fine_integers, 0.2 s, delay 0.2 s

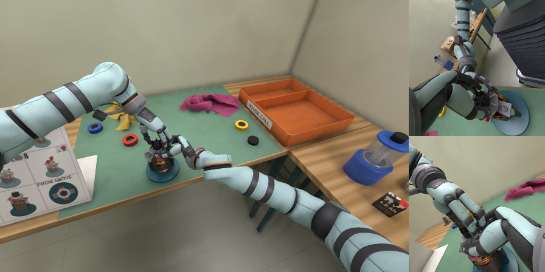R 546 86 116, 10 96 -26, 99 -11 0, 28, tips 12 11 104, 13 66 106, 5 37 61. L 547 91 133, 0 0 -100, 42 91 0, 40, tips 12 -13 105, 20 -65 106, 5 -66 106. Base. Camera 176 -10 507, 72 -8 -69, -10 -100 2
54611,8645,11558,-14880,-13408,-11414,2761,1249,1121,10441,1310,6620,10575,533,3666,6080,54658,9081,13292,-6780,-30642,-2,4016,1242,-1285,10456,2001,-6546,10554,500,-6576,10569,0,0,0

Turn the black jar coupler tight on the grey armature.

54608,8742,11544,-14885,-13409,-11411,2509,1246,1303,10433,1301,6567,10571,533,3674,6034,54695,9224,13311,3796,-31203,-70,4003,1240,-1265,10457,2000,-6556,10552,497,-6588,10567,1,-18,-2
